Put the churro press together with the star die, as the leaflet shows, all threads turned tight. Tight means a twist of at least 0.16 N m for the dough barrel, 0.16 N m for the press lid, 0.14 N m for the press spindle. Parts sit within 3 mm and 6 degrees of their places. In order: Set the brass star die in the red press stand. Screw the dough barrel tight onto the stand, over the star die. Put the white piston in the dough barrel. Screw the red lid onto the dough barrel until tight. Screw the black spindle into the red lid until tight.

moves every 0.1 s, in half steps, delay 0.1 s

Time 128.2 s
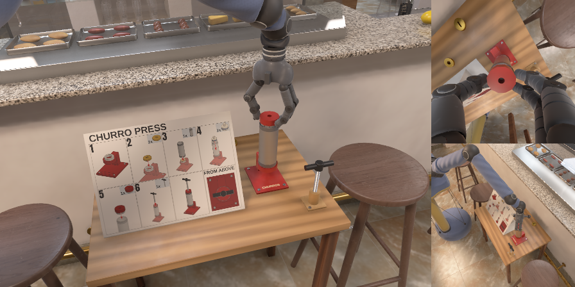C535 R535627465500600500590500456048t500458677i515530678m485528679e443495400

Rt500508498i500496499m500495498
Rt500513497i500493498m500492497
Rt500513498i500491498m500491497
R498494496500504500500i500490498m500490498
R500496497500522500500t500512498
R498496499500548500500m500490497
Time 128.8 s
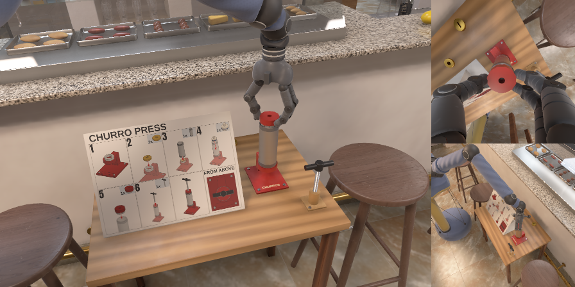C535 R535627465500600499588500453046t500461677i515530678m485528678e442495400

R498496499501578498500
R500496500501598498500
R500496500500608500500
R502496501498612499500
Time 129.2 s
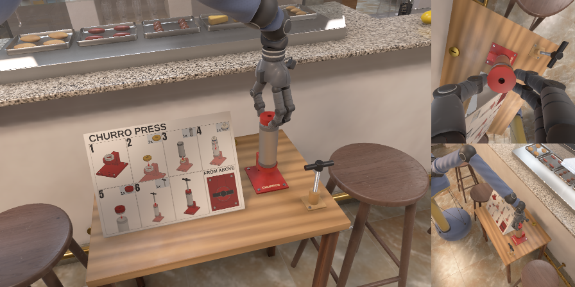C535 R534627465500600500547500411045t500460677i515530678m485527678e446493394

R503496502498612499500
R504496501500612497500
R506498499500612497500
R506498499498612499500
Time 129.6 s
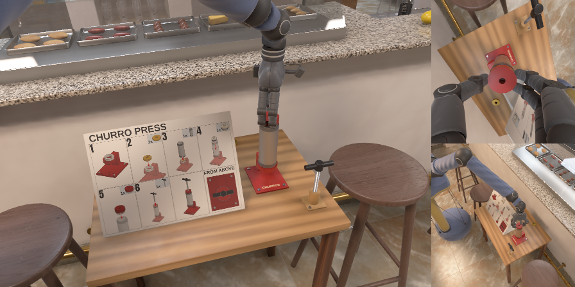C535 R534627465500600500467500406045t500462677i515531678m485529678e453493386

R507498498498612499500
R505498496498612499500
R505498494498612499500t500509498i500487497m500487497
R505498494498612499500e533540493
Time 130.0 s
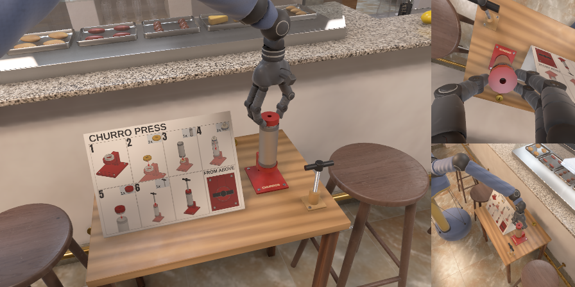C535 R534627466499600501408500461045t500463676i515532679m485530678e461497380

R503498492497610498500e531542496
R503498492497610498500e534546495
R502498491498612499500
R502498491498612499500
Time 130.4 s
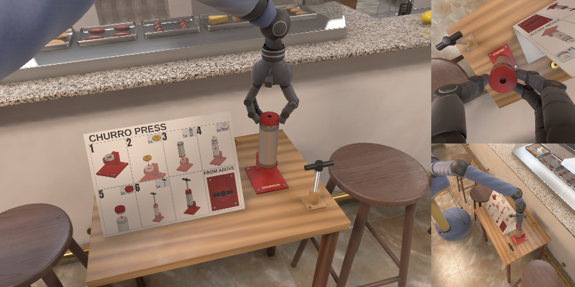C535 R535627466500600501409500540045t500463676i515532679m485530679e469503375

R500498490498612499500
R499498492497612500500
R497498490497612500500
R496496492497608500500e520552507
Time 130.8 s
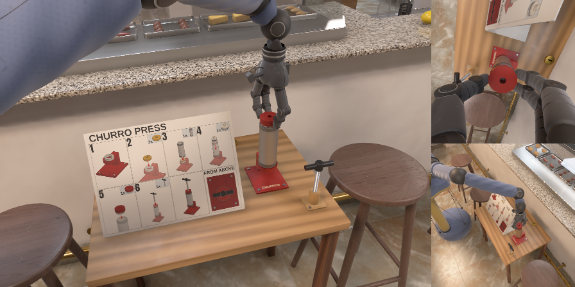C535 R535628465500600501468499595045t500463676i515532679m485529679e476512370

R496496492497594500500
R495496494497572500500e504530518
R495496494498540499500e497514520
R493496492498514499500
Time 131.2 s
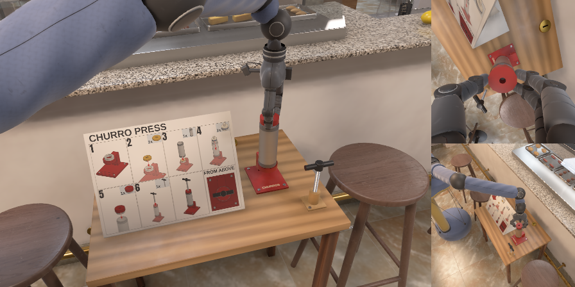C535 R536628465500600501529499596045t500462676i515532679m485529679e480519368

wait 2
R498496496500500500500
hold
R496496495
hold
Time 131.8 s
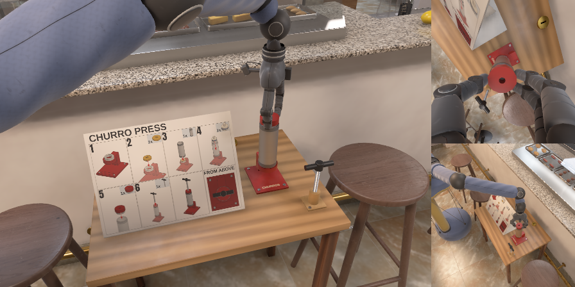C535 R536628465501600501531499595045t500462677i515531679m485528679e480519368

R498496496500500500500
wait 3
Ri500489497m500490497
R495496494500498500500t500505499i500495499m500495499
R493496492499494502500t500499500i500501500m500501500
R493496492499492502500t500498500i500501500m500501500
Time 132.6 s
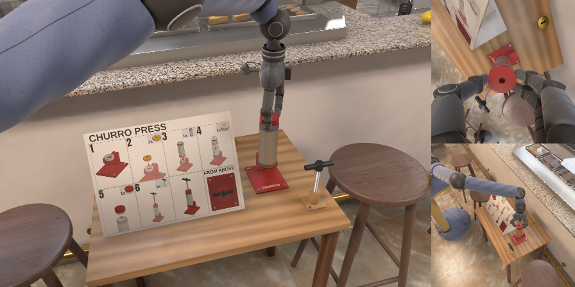C535 R536628465501600501531499595046t500461677i515531679m485528679e480519368

R494496495499488502500t500497500i500502500m500502500
R494498495500476500500t500496500i500502500m500502500
R496498495500460500500t500495500i500508499m500509499
R498496496500434500500t500498500i500508499m500510499
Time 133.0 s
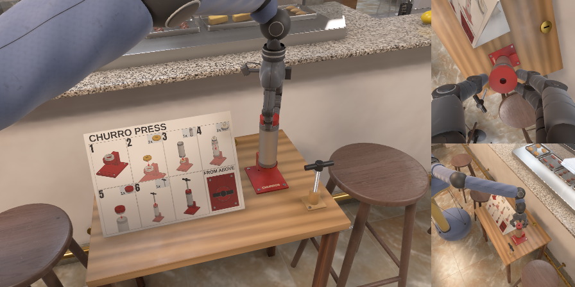C535 R535628465500600500521500598052t500458676i515535679m485533679e480517368

R498496496500410500500t500502500i500505499m500509499
R498496496500400500500i500501500m500503500
R501496496502398501500t500502500m500499500e470472530
R501496496502398501500i500499500
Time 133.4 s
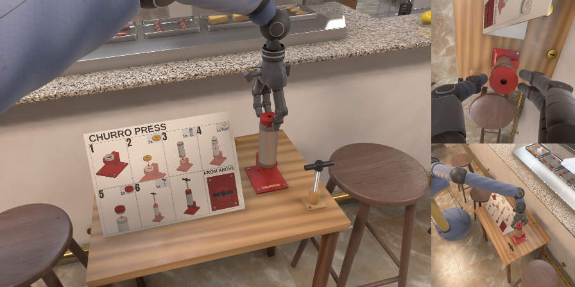C535 R535628465500600500461500592061t500458677i515541678m485542678e475511371

R501494496503398500500
R498496496503398500500
R500496497503398500500
R500496497502398501500
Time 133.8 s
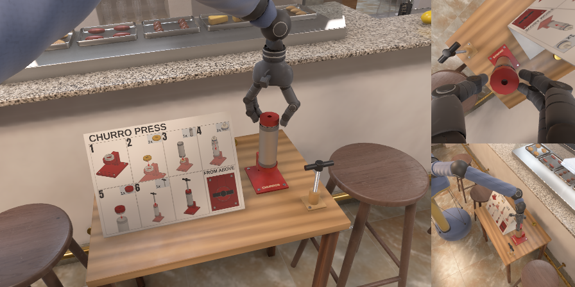C535 R535628465500600500408500539060t500458677i515541678m485541678e468503375

R498494499502398501500
R497496498503400500500
R498496496503400500500
R499496494503400500500
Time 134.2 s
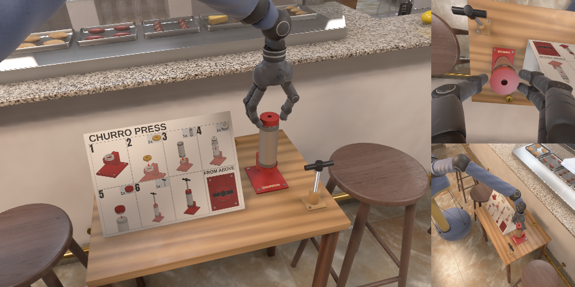C535 R535628465500600500410500456060t500458677i515541678m485541678e460496381

R500494497502398501500
R497496498502398501500
R497496498503398500500e472508539
R498496496503398500500
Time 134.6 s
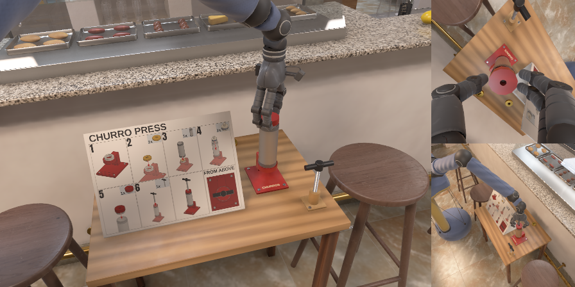C535 R535628466500600500466500406060t500458677i515541678m485541678e452493388

R498494496502400501500
R498496496502400501500
R501496496502398501500
R498496496502398501500
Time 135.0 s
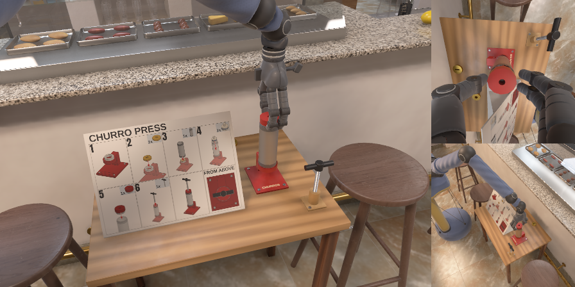C535 R535628465500600500531500405060t500458677i515541678m485541678e447494393

R498496496502402501500
R498494496502414501500
R499494494502432501500
R498496496502462501500
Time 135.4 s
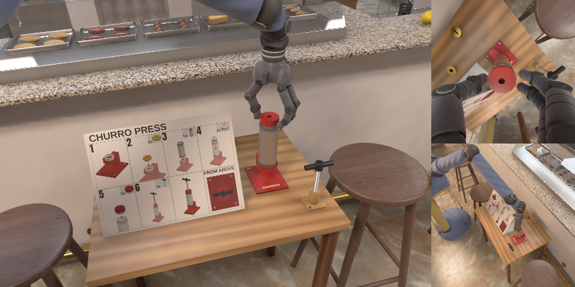C535 R535627465500600500589500455060t500458677i515541678m485541678e441496401

hold
hold
Ri500496500m500496500
Ri500495500m500495500
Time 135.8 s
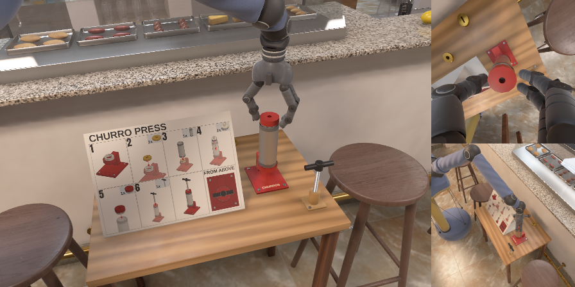C535 R535628465500600500594500465060t500458677i515540678m485541678e441497402

Ri500495500m500495500
Ri500495500m500495500
R500496497i500495500m500495500
Ri500495500m500495500
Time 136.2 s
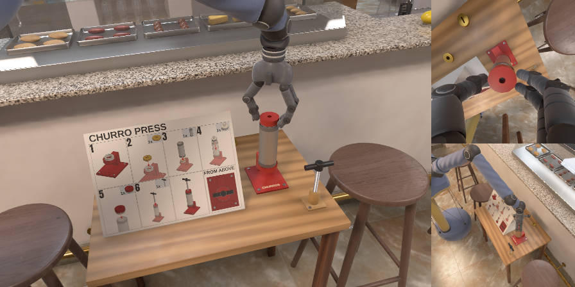C535 R534628465500600500594500465055t500458677i515535678m485535678e441497402

Ri500495500m500495500
Ri500495500m500495500
Ri500501500m500495500
Ri500499500m500499500
Rt500506499i500496499m500497499
Rt500511498i500491498m500494498
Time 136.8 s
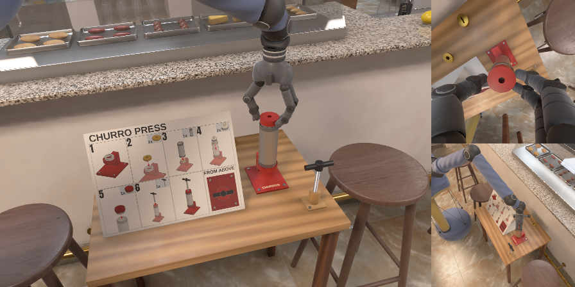C535 R535628465500600500593500464050t500458677i515531678m485529678e442497401

R497496498500502500500t500513497i500490497m500491497
R497496498500522500500t500512498
R498496499500548500500t500512498i500490498m500491498
R498496499498578499500
R498496499500600497500
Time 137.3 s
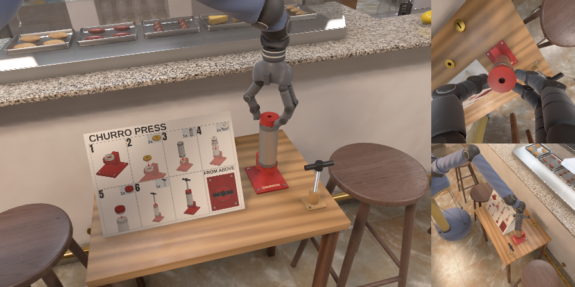C535 R535628465500600500586500449047t500459676i515530678m485528678e443496400

R500498500500610497500
R502498501500612500500
R503498500498612499500
R504498501498612499500
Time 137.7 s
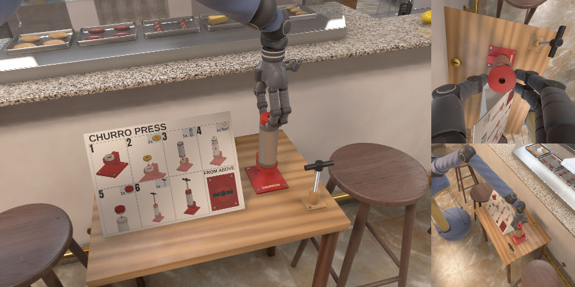C535 R534628465500600500525500403047t500460676i515530678m485529678e449494392

R504498501500612497500
R504498498500612497500i500489497m500489497
R505498496498612499500
R505498496498612499500
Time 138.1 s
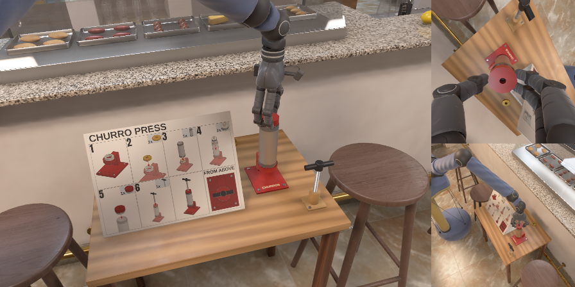C535 R534628466500600501446500416047t500461676i515531679m485530679e456494384

R505498496498612499500
R505498494498612499500
R503498492497614498500e533540493
R503498492497614498500t500509498i500487496m500487496e531542496
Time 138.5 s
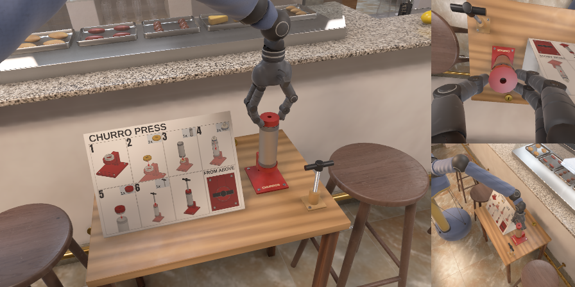C535 R535628466500600501401500483047t500462676i515532679m485531679e464499378

R502498491498612499500e534548495
R502498491498612499500
R499498492497612500500
R499498492497612500500
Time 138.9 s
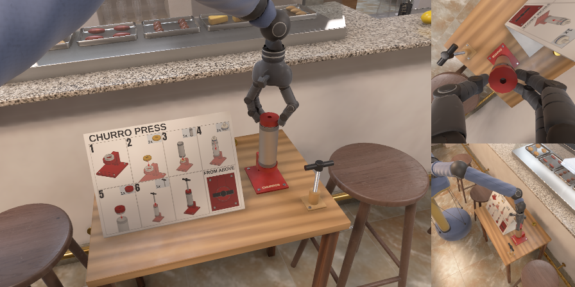C535 R535628466500600501421500562047t500461676i515532678m485530678e471505373

R499498492498612499500
R496498492498610499500
R496498492497594500500e517546508
R495498494497572500500
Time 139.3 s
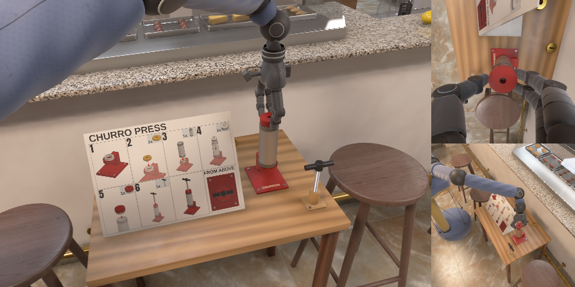C535 R535628465500600501501499600047t500461676i515531678m485530678e479517368

R495498494498540499500
R495496494500514500500
hold
hold
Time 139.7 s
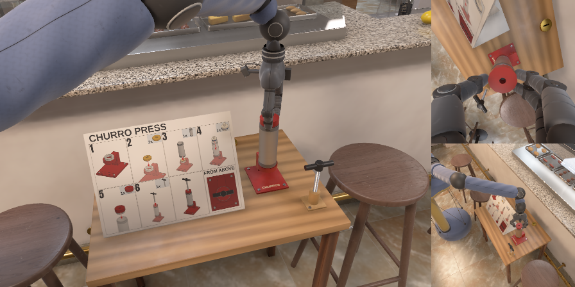C535 R535628465501600500526499597047t500461676i515531678m485530678e480518368

R498496496500500500500
hold
R496496495
hold
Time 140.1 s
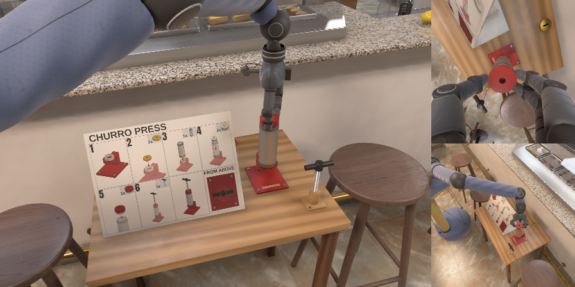C535 R535628465500600500526499597047t500460676i515531678m485529678e480519368

R498496496
hold
Ri500489497m500489497
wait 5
R495496494500498500500t500509499i500491498m500492498
R493496492500494500500t500503499i500497499m500497499
